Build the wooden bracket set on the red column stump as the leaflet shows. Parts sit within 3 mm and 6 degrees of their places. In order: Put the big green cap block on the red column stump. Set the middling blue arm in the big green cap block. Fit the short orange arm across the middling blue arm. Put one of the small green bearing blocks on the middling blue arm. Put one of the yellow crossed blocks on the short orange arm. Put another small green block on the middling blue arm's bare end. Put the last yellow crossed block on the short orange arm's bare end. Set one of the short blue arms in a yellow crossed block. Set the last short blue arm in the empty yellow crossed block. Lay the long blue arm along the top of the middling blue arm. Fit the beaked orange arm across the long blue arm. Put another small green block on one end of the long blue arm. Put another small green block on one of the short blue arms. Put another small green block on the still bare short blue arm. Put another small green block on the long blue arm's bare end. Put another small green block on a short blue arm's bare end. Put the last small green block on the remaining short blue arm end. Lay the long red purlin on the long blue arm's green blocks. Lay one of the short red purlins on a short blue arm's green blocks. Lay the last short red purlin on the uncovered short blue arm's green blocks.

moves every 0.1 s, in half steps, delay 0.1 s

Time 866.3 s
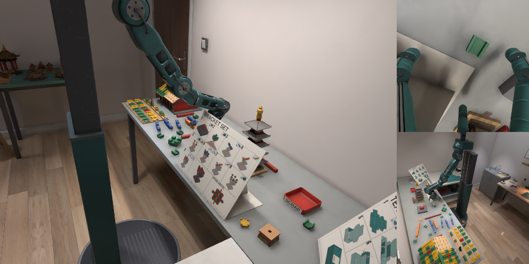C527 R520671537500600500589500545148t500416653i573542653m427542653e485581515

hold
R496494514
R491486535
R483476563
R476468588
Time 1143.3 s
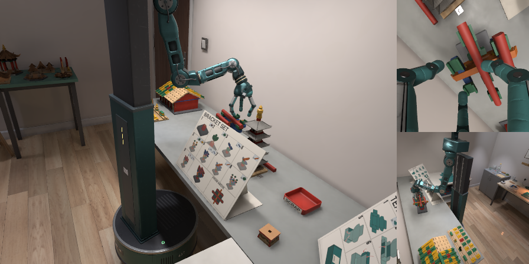C527 R567627562504600499419504558076t500453653i540523653m460523653e484587569

R610500464500490503500t500482499i516510499m484509499
R607502454499490502500t500482499i517510499m483510499
R602502448499490502500t500482500i516509500m483510500
R592502445502490501500t500485501i516509500m484509500
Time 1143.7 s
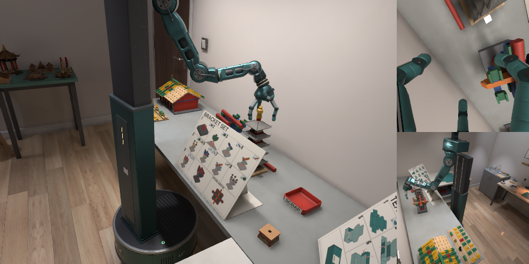C527 R591628554501600499414501552122t500430652i560535653m440534652e507579566

R578502446502490501500
R557502456t500493500m495503500
R537500468498496499500
R518500484t500498499
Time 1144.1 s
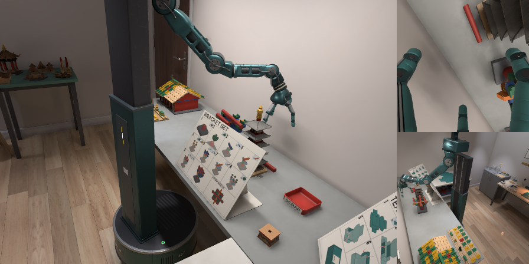C527 R606628543499600500412499547148t500416653i573542653m427542652e525565560

hold
hold
hold
R502506501
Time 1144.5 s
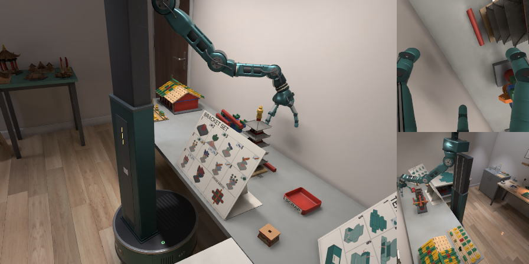C527 R608628542500600500411500546148t500416652i573542653m427542652e527563559

R500518500e500518500
R499530502e498536499
R499542502e498542499
R502548501e501538498
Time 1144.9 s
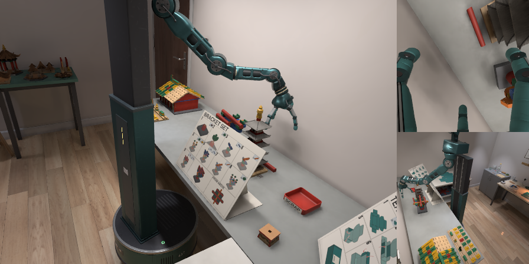C527 R608632542500600500411500546148t500416652i573542653m427542652e527566559

R500548500e501538498
R500542500e501538498
R500540500e500538500
R500536500e500540500
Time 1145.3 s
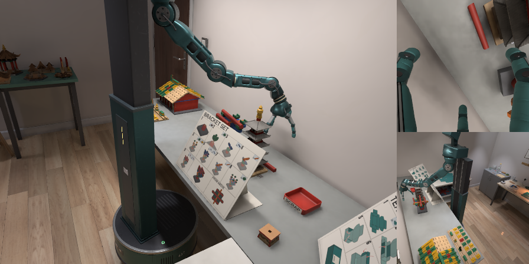C527 R608643542500600500411500546148t500416652i573542653m427542652e528575559

R500536500e498542499
R500540500e498542499
R500542500e500542500
R500542500e500542500
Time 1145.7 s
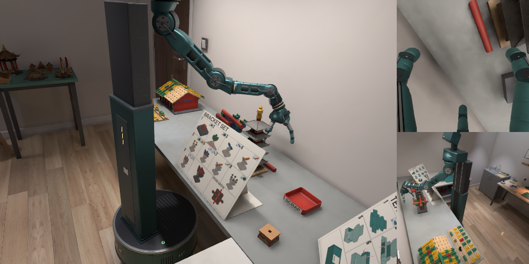C527 R608652542500600500411500546148t500416652i573542653m427542652e527584559

R500540500e500542500
R500542500e500540500
R500540500e500540500
R500538500e500540500
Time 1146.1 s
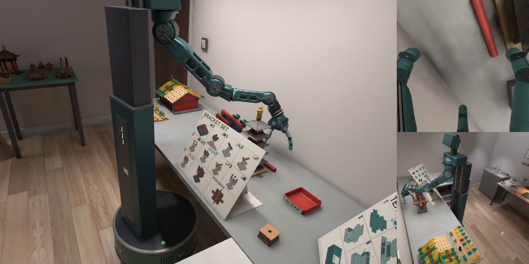C527 R608662542500600500411500546148t500416652i573542653m427542652e528593559

R500536500e498542499
R500530500e497544500
R500516500e497530500
hold
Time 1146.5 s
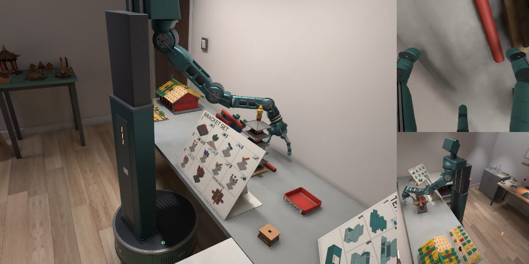C527 R608669542500600500411500546148t500416652i573542653m427542652e527602559

R499500502
hold
hold
hold
R498510486
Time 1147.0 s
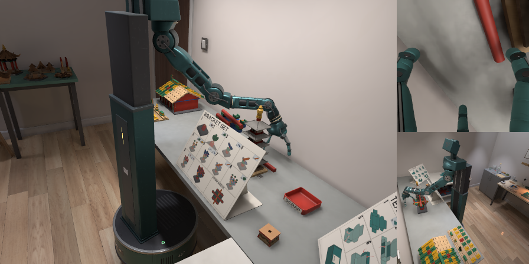C527 R608669542500600500411500546148t500416652i573542653m427542652e527603559

R498518473500502500500
R499524476
R499526482
R497532490
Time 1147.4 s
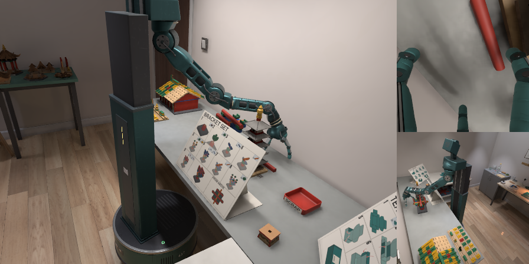C527 R608671539500600500412500547148t500416652i573542653m427542652e528602557

R500530497
R500518500
R500506500
hold
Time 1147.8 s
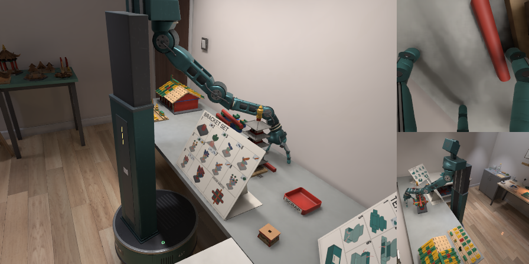C527 R608678537500600500412500547148t500416652i573542653m427542652e530600556

hold
Rt500501499i500500499m501499499
Rt500511504i492495503m509495503
Rt500520506i487493504m514492504
Rt500520505i487492504m514492504
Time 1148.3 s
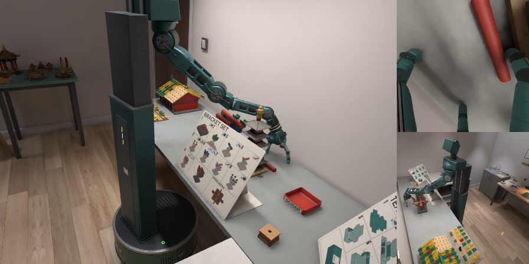C527 R607678537500600500412500547142t500421654i570540654m431540653e530600556

Rt500521504i490494502m514492503
Rt500521502i493496501m514492502
Rt500521501i494497500m514492501
Rt500521500i495497500m514492501
